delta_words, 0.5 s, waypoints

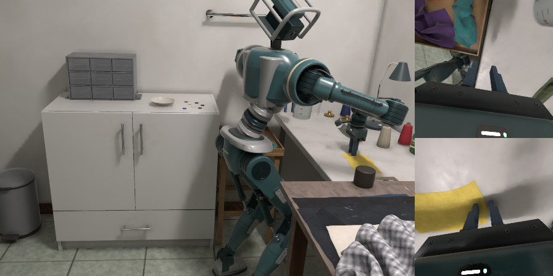R 690 643 1609, 0 100 1, -3 -1 100, 23. L 466 564 1992, 1 100 -1, 100 -1 7, 29. Base. Camera 1416, 1 35 94, 100 -4 0

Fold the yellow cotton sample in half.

R down 3 close 5 L right 0 B500500500
